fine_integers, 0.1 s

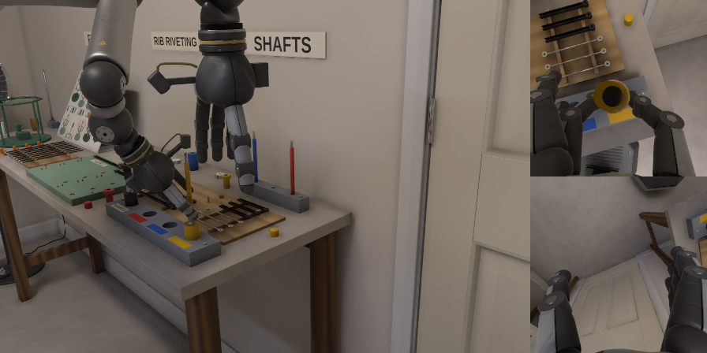R 483 -373 274, 0 0 -100, 0 100 0, 126, tips 0 -75 145, 23 74 147, 0 74 147, -23 74 147. L 471 -65 94, 55 8 -83, 5 -100 -6, 13, tips 0 17 145, 23 -79 145, 0 -14 146, -23 -77 145. Base. Camera 325 -989 465, 30 90 -32, 94 -33 -4
48316,-37349,27371,-1,-31398,-15,12610,0,-7530,14509,2303,7362,14674,0,7362,14674,-2303,7363,14674,47090,-6455,9401,-29405,-551,-8844,1348,0,1742,14471,2303,-7861,14474,0,-1376,14630,-2303,-7726,14545,0,0,0

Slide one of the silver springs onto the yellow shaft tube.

48316,-37351,27370,5,-31409,-4,12610,0,-7528,14510,2303,7361,14675,0,7361,14675,-2303,7361,14675,47092,-6469,9449,-29432,-561,-8866,1929,0,2193,14471,2303,-8247,14282,0,-1779,14632,-2303,-8122,14349,-12,-5,-1
